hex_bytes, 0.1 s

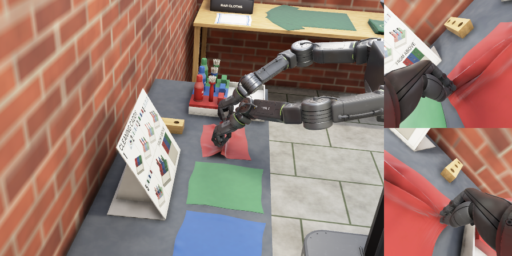R 184 947 1723, 0 100 -1, -99 0 13, 0, tips 12 29 106, 20 39 105, 6 42 106, -9 36 47, -18 35 43. L 158 949 1525, 0 100 0, 99 0 -13, 0, tips 11 -37 101, 19 -34 102, 5 -47 103, -8 -36 47, -18 -35 43. Base. Camera 996, 2 50 87, 100 -4 0

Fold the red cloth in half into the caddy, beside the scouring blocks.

8037FD7C6800800800FFF8008008008008008008008008008008008008008008008017FD7BA800800800FFF800800800800800800800800800800800800800800800800800800
